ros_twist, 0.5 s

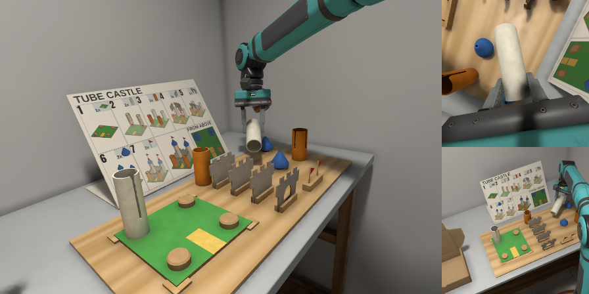R 648 -303 106, -12 22 -97, 89 46 0, 44. Camera 292 397 313, 54 -78 -32, -83 -55 -7

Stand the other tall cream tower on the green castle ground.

twist: {linear: {x: 0.003, y: -0.006, z: 0.020}, angular: {x: -0.77, y: -0.40, z: 0.00}}
gripper: {position: 0.042}
